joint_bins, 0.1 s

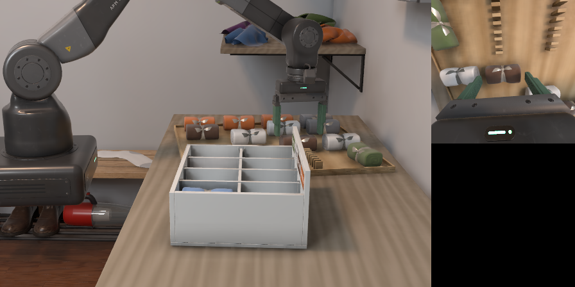R joints -12 54 68 0 58 97, 658 63 62, 0 0 -100, -100 -9 0, 96. Torso joints 425. Base. Camera 363 -1267 419, 7 96 -28, 100 -7 0

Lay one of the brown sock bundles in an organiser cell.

128 129 128 128 127 128 129 128 128 128 128
